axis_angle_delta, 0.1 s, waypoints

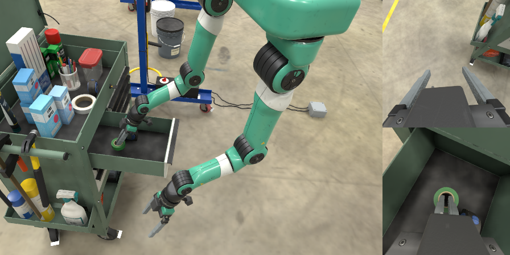R 362 -226 843, 48 -4 -87, -8 -100 0, 9. L 330 200 870, 48 0 -88, 0 -100 0, 80. Base. Camera 420 646 1853, -29 -62 -72, -94 34 9

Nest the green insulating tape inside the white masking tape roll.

right position: 0.6 -1.3 4.0; rotation: -0.08 -0.97 -0.22 8.3; gripper: 1.2
left position: 0.0 0.0 -0.1
base: 0.0 0.0 0.0
